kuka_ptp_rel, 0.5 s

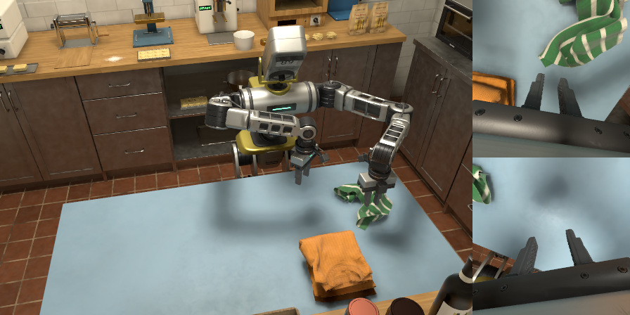R joints 117 13 -104 98 -65 79 36, 386 6 978, 0 0 -100, 69 -73 0, 47. L joints 95 39 -89 81 -87 95 -137, 518 214 941, 0 0 -100, 0 100 0, 24. Torso joints 347. Base. Camera 1424 -397 1932, -78 12 -62, 18 98 -2

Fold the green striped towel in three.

R: PTP_REL {A1 -2.61, A2 0.02, A3 1.88, A4 -0.02, A5 -2.47, A6 1.23, A7 -16.73}
R: GRIP(44.0)
L: PTP_REL {A1 -2.64, A2 -2.01, A3 -0.92, A4 -2.52, A5 -1.62, A6 -2.72, A7 -0.59}
